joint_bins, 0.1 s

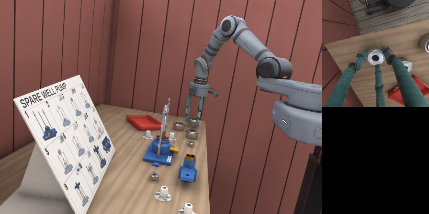R joints 46 0 50 101 -9 34 -84, 440 -388 36, 0 0 -100, -49 87 0, 56. Torso joints 801. Base. Camera 461 1018 410, 11 -97 -23, -98 -14 13

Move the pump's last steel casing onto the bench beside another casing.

128 128 129 128 129 126 128 104 128 128 128 128
